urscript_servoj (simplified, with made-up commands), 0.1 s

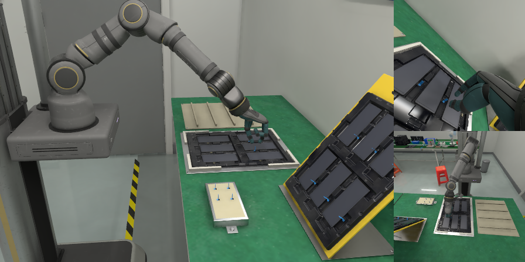R joints -14 48 -34 89 78 21 -62, 625 -91 45, 6 0 -100, 99 -14 6, 4, tips 13 27 105, 13 51 105, 5 37 62. Torso joints 523. Base. Camera 347 -988 497, 9 90 -42, 100 -10 1
servoj([-0.2379, 0.8446, -0.5915, 1.5530, 1.3651, 0.3615, -1.0900])
rq_move(241)
set_thumb([0.013, 0.027, 0.105])
set_index([0.013, 0.051, 0.105])
set_middle([0.005, 0.037, 0.062])
set_torso([0.523])
set_base([0.000, 0.000, 0.0000])

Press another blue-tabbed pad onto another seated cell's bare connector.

servoj([-0.1442, 0.7699, -0.5693, 1.6306, 1.4124, 0.3920, -1.2471])
set_thumb([0.012, 0.027, 0.105])
set_index([0.013, 0.052, 0.105])
